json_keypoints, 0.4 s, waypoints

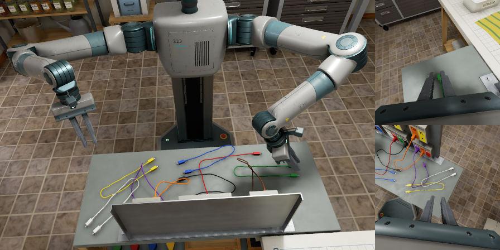R 526 -385 226, 29 11 -95, 34 -94 0, 22. L 587 357 86, 10 55 -83, 98 -20 -1, 22. Base. Camera 1130 -25 1002, -64 -1 -77, 4 100 -5
{"right": {"points": [491.3, -398.1, 340.3, 519.4, -365.7, 226.3, 533.5, -405.1, 226.2]}, "left": {"points": [575.1, 290.8, 185.5, 607.9, 352.7, 85.8, 566.9, 361.1, 86.3]}, "base": [0.0, 0.0, 0.000]}

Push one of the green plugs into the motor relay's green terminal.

{"right": {"points": [491.2, -395.8, 340.3, 519.4, -363.5, 226.3, 533.4, -402.9, 226.3]}, "left": {"points": [582.2, 289.0, 116.8, 609.6, 355.9, 18.8, 567.9, 359.9, 18.8]}}
